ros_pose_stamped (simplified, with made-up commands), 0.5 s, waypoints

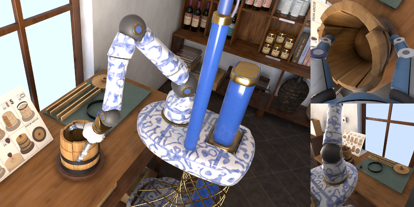R 354 310 141, 54 0 -84, -84 1 -54, 141, tips 0 -78 147, 68 39 147, -68 39 147. Base. Camera -247 978 1049, 32 -73 -61, -88 -47 10
pose: {position: {x: 0.3538, y: 0.3100, z: 0.1406}, orientation: {x: -0.675, y: 0.681, z: -0.200, w: 0.202}}
gripper: {position: 0.1406}
thumb: {thumb_x: 0.0000, thumb_y: -0.0781, thumb_z: 0.1467}
index: {index_x: 0.0678, index_y: 0.0392, index_z: 0.1466}
middle: {middle_x: -0.0678, middle_y: 0.0395, middle_z: 0.1465}
base: {forward: 0.0000, left: 0.0000, turn_left: 0.000}

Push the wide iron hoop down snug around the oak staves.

pose: {position: {x: 0.3545, y: 0.3095, z: 0.1403}, orientation: {x: -0.675, y: 0.681, z: -0.200, w: 0.202}}
gripper: {position: 0.1421}
thumb: {thumb_x: 0.0000, thumb_y: -0.0925, thumb_z: 0.1407}
index: {index_x: 0.0677, index_y: 0.0385, index_z: 0.1468}
middle: {middle_x: -0.0674, middle_y: 0.0390, middle_z: 0.1467}
